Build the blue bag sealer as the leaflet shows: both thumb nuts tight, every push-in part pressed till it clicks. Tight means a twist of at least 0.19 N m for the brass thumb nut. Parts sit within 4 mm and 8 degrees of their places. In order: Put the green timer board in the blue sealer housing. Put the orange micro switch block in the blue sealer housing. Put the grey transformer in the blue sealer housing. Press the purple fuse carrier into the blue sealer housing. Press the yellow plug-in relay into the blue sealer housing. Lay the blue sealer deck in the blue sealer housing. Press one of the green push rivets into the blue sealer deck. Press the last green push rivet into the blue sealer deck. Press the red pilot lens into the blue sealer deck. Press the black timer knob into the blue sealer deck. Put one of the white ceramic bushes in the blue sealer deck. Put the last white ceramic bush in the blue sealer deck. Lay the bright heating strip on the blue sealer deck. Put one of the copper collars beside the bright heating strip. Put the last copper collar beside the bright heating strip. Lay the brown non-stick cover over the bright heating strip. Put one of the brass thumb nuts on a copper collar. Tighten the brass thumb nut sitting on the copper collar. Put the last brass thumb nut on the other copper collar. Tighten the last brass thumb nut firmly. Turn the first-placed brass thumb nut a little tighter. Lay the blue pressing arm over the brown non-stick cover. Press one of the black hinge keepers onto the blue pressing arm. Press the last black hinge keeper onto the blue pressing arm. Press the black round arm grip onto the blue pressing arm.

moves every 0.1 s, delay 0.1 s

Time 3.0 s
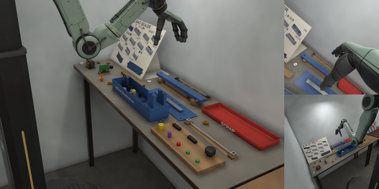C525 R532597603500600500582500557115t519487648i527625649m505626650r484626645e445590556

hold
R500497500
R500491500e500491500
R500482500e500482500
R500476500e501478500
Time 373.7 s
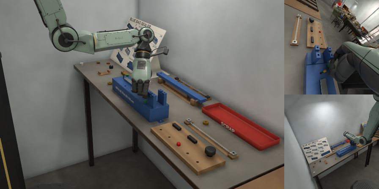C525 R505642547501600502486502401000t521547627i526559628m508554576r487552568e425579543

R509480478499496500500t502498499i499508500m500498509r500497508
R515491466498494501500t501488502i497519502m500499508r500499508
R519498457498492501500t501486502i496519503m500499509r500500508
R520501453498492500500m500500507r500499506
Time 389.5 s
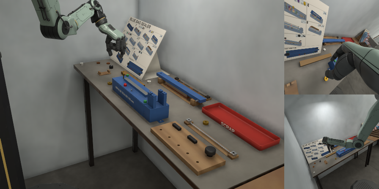C525 R466627645499600500593500464025t520526649i520587650m508553589r487548580e412575570

R489495543501484500500t500501500i500499500m499500500r500500499
R489495543501485500500r499500500
R489495544501485500500m500500501r500500501
R490495543501485500500
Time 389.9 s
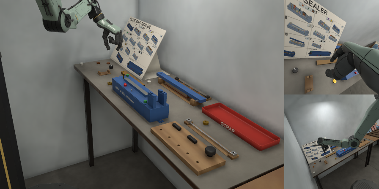C525 R461625664500600499599500488021t520528649i520583650m508553589r487548579e411570580

R491495538501486500500
R492496531501489500500
R494497521501492500500
R497498512501495500500
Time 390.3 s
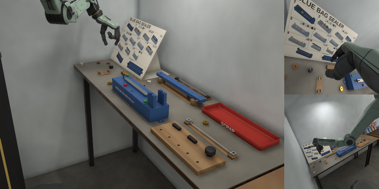C525 R457623681500600499600500508023t520527649i520585650m508553590r487548580e411564590

R499499506
hold
hold
hold
hold
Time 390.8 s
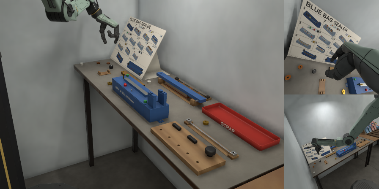C525 R456622685500600500599500513023t520527649i520585650m508553590r487548580e411562592

hold
R501500499
hold
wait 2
R500502500
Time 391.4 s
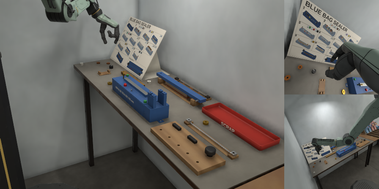C525 R456622685500600500599500513023t520527649i520585650m508553590r487548580e411563592

R500507500e500507500
R500513500e500515499
R500520500e500520499
R500525500e500521500
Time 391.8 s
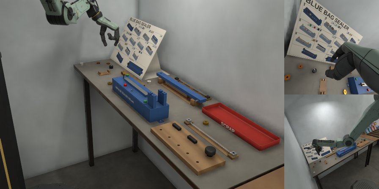C525 R456627685500600500599500513023t520527649i520585650m508553590r487548580e411566592

R500526500e500521500
R500522500e500521500
R500520500e500521499
R500520500e500521499
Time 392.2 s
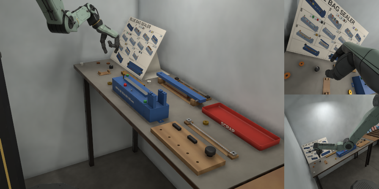C525 R456638685500600500599500513023t520527649i520585650m508553590r487548580e411575592

R500520500e500521499
R500520500e500521499
R500520500e500521499
R500521499e500521499
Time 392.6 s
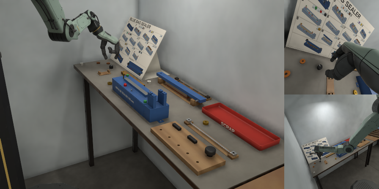C525 R456647685500600500599500513023t520527649i520585650m508553590r487548580e411584592

R500518500e500520499
R500512500e500519500
hold
hold
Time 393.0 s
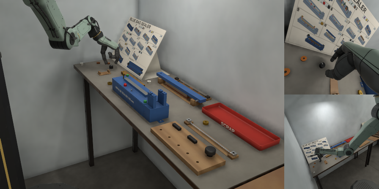C525 R456654685500600500599500513023t520527649i520585650m508553590r487548580e411593592

hold
hold
hold
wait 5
R499507508500504500500
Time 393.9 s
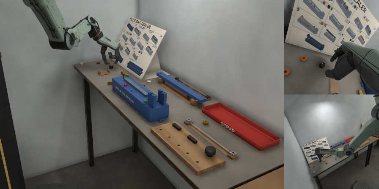C525 R456654685500600500599500513023t520527649i520585650m508553590r487548580e411594592

R498514516500508500500
R498515514500507500500
R499513507501504500500t500503500i500498500
R500510501t500506500i500495500
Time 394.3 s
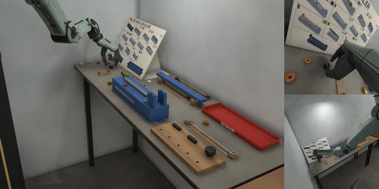C525 R455659689500600500600500504023t520527649i520585650m508553590r487548580e411587600

R500506499t500509500i501491500
R500503500t500511500i501489500
Rt500502499i500497499r500500499
Rt500508498i501492498m500500498r500500498
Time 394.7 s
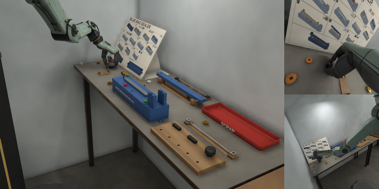C525 R455662690500600501600500503010t520535649i521577650m508553590r487548580e411586601

Rt501514495i502486495m500499496r500500496
Rt502519494i503482494
Rm500500496r500500496
Rm500500496r500500497
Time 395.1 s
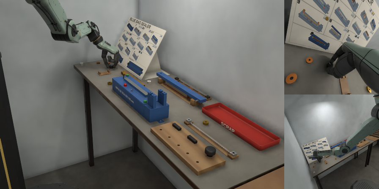C525 R455662690500600501600500503006t520538648i521574649m508552587r487548577e411586601

Rt502517495m500500496r500500497
Rm500500496r500500497
Rm500500496r500501497
hold
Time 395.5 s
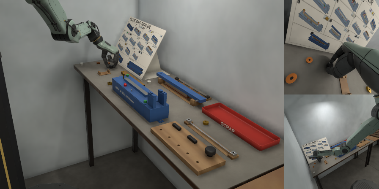C525 R455662690500600501600500503006t520538648i521574649m508552582r487548573e411587601

R500493500m500500496r500501497
R500484500
R501476496
R503472490499501500500m500501498r500501498
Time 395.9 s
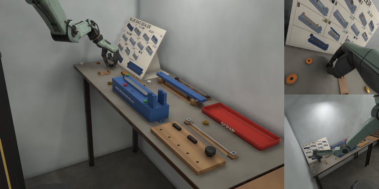C525 R455658690500600501600500503007t520538648i521574649m508553577r487550570e411587600

R507476477499504501500
R511483463500506501500
R514488454500507500500m500501500r500501499
R515488452499507500500
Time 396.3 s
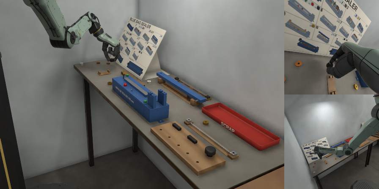C525 R458648680499600501600501498007t520538648i521574649m508554575r487551568e412594591

R515488451499508500500
R514488451499508500500
R514488451499508501500
R515488452499508501500
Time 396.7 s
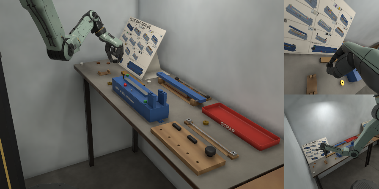C525 R465642659500600502599500487007t520538648i521574649m509554576r487551567e412603576

R515488451498508500500
R515488451498508500500
R515488451499507500500
R515488451499507500500
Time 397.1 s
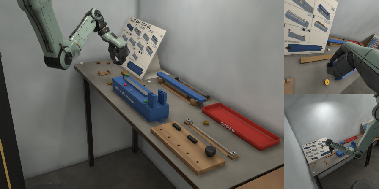C525 R471636638499600501597501476007t520538648i521574649m509554576r487551567e412608564

R515489451499508500500
R515492451499508500500
R515497450499508500500
R515502450499508500500
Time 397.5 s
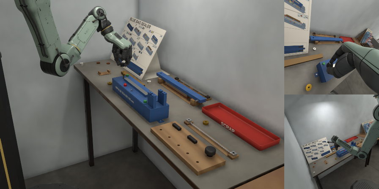C525 R478632616499600502594502465007t520538648i521574649m509554576r487551567e411611553

R515506451499508500500
R514510451499508500500
R514513451499508500500
R514513452499508500500
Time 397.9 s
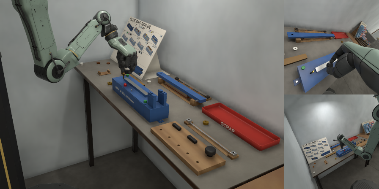C525 R484634594498600502589503454007t520538648i521574649m509554576r487551567e408613543

R512514459499507499500
R509516470499505499500
R505512482
R502505493
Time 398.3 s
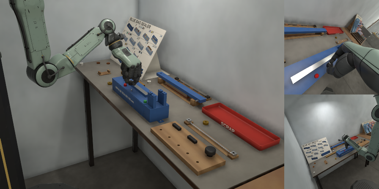C525 R490640577498600502584503446007t520538648i521574649m509554576r487551567e403613535

hold
hold
hold
R500503500500503500500
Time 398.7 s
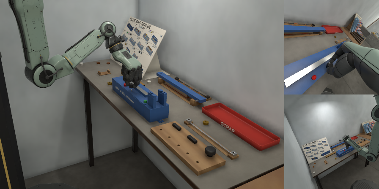C525 R490641575499600501584502445007t520538648i521574649m509554576r487551567e402613534

R500505499500505500500
R500504499500505499500
R499503499
R499504500500501500500
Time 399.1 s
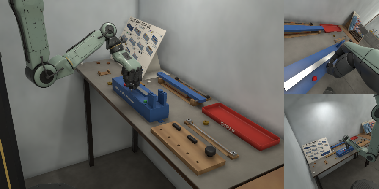C525 R490643575499600501580501441007t520538648i521574649m509554576r487551567e403613535

R500504500
R500504500
R500504500
hold
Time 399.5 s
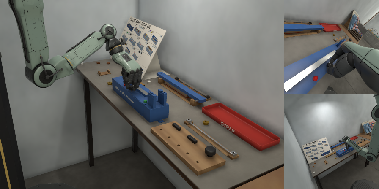C525 R490644575499600501580501440007t520538648i521574649m509554576r487551567e402613534

hold
Rt503518495
hold
hold
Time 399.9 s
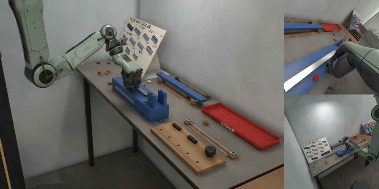C525 R490645575499600501580501440007t520538648i521574649m509554576r487551567e402613534

R500502500t503516495i502486496
R500503500t502512497i501490497
R500503500t500504499i500496499
R501503500t499500500i500500499
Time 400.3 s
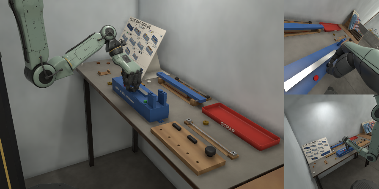C525 R490646575499600501580501440008t520538648i521574649m509554576r487551567e402613534

Rt500499500i500501500
R500502500
Rt500499500i500501501
Rt500498499i499503500
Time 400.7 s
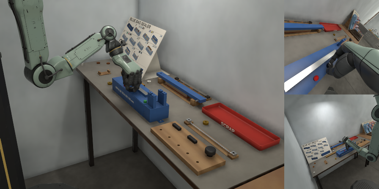C525 R490646575500600501580501440010t520535649i521575649m509554576r487551567e402613534

Ri499504500
R500501500t501498500i500505500
R500496500t500499500
R500490500t500500501i499504501m499498514r500497513
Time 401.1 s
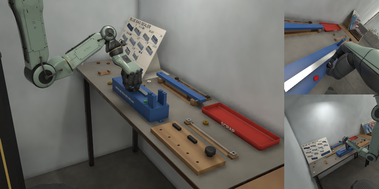C525 R490646575500600501580501440014t520533648i521578649m509554576r487551567e402613534

R500487500499500500500t500504501i500499501
R500489501
R500494501499500500500t500505500i500496500
Rt499506500i500495500
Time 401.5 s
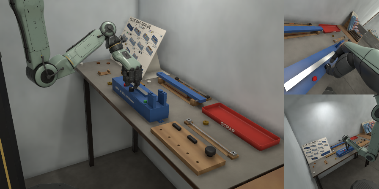C525 R490641575500600501580501440010t520536649i521579650m508552589r487548580e403613535

Ri500495500
Rt500505500i501495500
Rt500505500i500495500
Rt500505500i500495500
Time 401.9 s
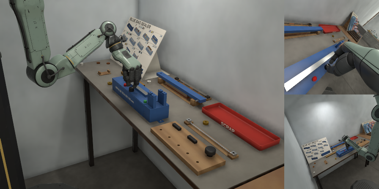C525 R490641575500600500580500440002t519542649i521573650m508552589r487548580e403613536

Rt500505500i500495500
Rt500505500i501495500
R500502500t500505500i501495500
R500504500i501495500
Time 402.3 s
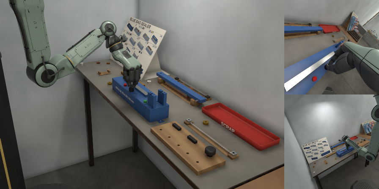C525 R490641575500600500580500440000t519548649i522567650m508552590r487548580e403613536

R500505500t500503499i500497499
R500506500t501508497i501492497m500500498r500500498
R500507500t501509497i501491497m500500496r500500496
R500508500t501511497
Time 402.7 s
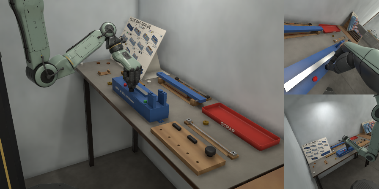C525 R490642575500600500580500440000t519548649i522566650m508552589r487548579e403613535

R500510500t502512496i502489496m501500496r500500496
R500511500t502513496i502489496m501500496r500500497
R500513500t502514495i502488495r500500497
R500514500t502515495i502487495m500500496r500500497
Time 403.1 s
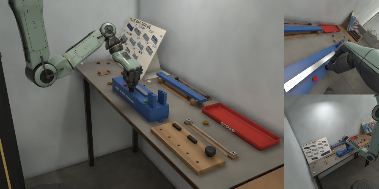C525 R490642575501600500580500440000t519548649i522565650m508552583r487548574e403613535

hold
Rt502516495m500500496r500501497
hold
Rm500501497r500501497
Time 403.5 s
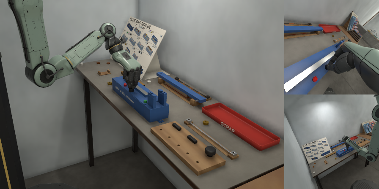C525 R490642575501600501580500440000t519548649i522565650m508552579r487549571e403613535

R500512501t502515495
R501501503t502507497i501494498m500500501r500500501
R503490509498498501500t501493499i499507500m500501505r500499507
R510487525497495502500t501482500i498515500m499499510r500499509
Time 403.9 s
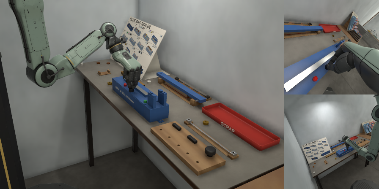C525 R490642575499600499580500440000t519549649i522566650m508553578r487549570e403613536

R515492540496493503500t500481500i498517500r500499509
R517499547495491503500m500501504
R518502549495491503500m500500503
R519505549495491503500t500498500
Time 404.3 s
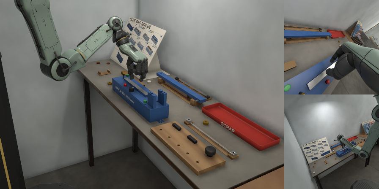C525 R497639593496600492587499450017t519531648i520581650m508553587r487548580e414611547

R518508549495491503500m500500502
R517511548495490503500m500500501
R517514546496491502500
R516517544496492502500
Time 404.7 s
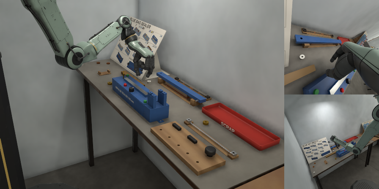C525 R504643614493598482593500462019t519530648i520582650m508553589r487548580e425605564

R515518541496492501500
R512518532498493501500
R508519521499495500500
R504514511
